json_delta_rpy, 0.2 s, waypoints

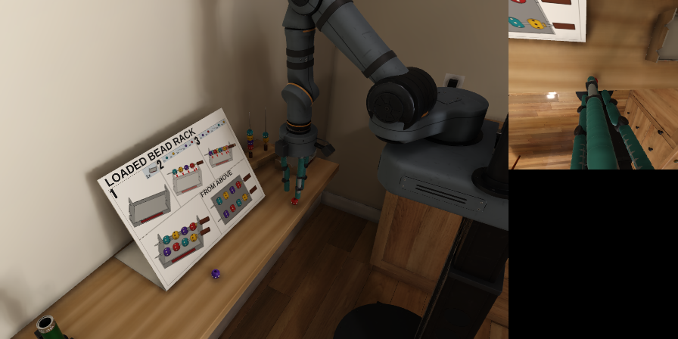R 389 82 61, 0 0 -100, 69 -73 0, 36. Base. Camera 17 854 724, 45 -68 -57, -84 -54 -2

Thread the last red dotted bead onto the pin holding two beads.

{"arm": {"position": {"x": 1.4, "y": -1.3, "z": -8.9}}}
